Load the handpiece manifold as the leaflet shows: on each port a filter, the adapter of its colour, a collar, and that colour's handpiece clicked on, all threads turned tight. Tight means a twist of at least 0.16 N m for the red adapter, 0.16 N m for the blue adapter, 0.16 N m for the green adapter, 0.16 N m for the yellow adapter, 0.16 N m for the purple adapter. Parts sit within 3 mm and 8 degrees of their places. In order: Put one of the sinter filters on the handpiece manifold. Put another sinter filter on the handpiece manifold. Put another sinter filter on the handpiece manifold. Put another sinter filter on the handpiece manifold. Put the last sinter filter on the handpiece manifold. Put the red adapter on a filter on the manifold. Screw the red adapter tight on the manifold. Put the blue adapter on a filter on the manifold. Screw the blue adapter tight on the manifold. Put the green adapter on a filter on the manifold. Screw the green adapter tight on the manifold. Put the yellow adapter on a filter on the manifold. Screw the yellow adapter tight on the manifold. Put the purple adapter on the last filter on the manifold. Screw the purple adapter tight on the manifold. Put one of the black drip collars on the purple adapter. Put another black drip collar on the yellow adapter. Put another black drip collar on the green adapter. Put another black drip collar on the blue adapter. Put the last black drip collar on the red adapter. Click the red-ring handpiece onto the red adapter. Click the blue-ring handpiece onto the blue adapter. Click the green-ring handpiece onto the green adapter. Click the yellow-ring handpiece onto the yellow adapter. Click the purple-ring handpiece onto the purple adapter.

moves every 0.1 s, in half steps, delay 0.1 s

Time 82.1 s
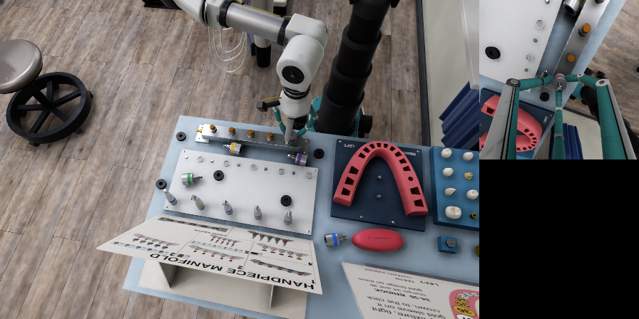C563 R523704370500600500539500592026t500482699i517510699m482509699e455623431

R502498502500634500500
R502498502500634500500
R502498502500636500500
R502498502500634502500t500511496i483492494m517490494e502518512
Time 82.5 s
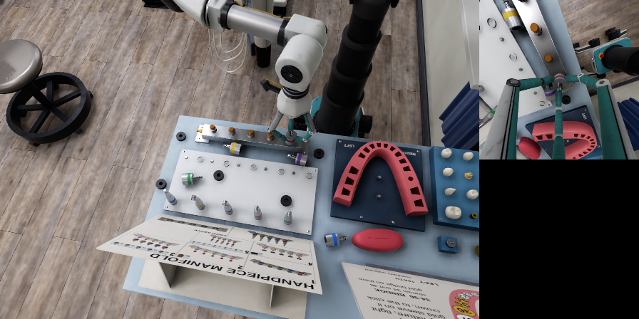C563 R523705371501600500594499534026t500483699i517510699m482509699e456627433

R502498502500634502500t500510497i485493495m515491495
R504498501500634500500i484493494m516490494
R504498501500636500500t500512496i481492493m517488493
R504498501500636500500t500514495i479491492m519487492
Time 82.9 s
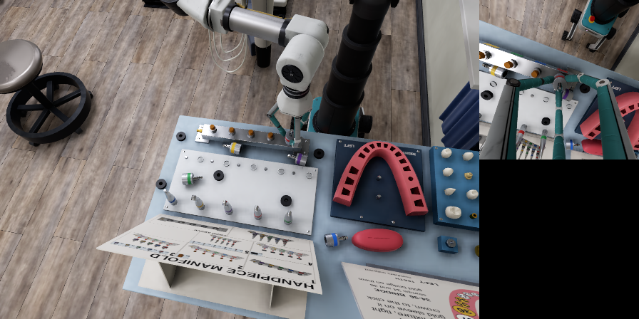C563 R523705371500600500589500454026t500482699i518510699m482509699e457631434

R502498502500636500500t500515495i478491492m520487492
R504498501500634500500t500513496i480492493m518489493
R504498501500634500500t500512496i483494494m516490494e509524515
R504498501500634500500t500513496i481492493m518489493
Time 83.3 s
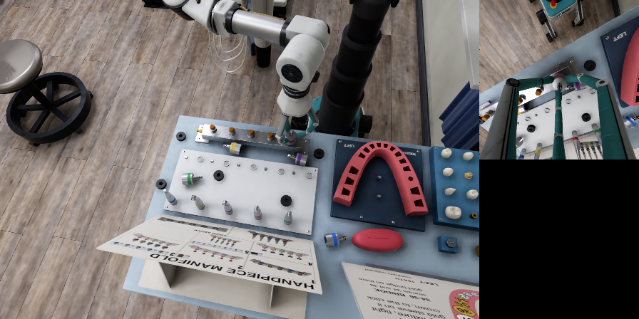C563 R523705371500600500526500404025t500482699i517510699m482509699e459637436

R502498502500636500500t500510497i485494495m514491495
R504498501500636500500
R504498501500636502500
R504498499500634502500
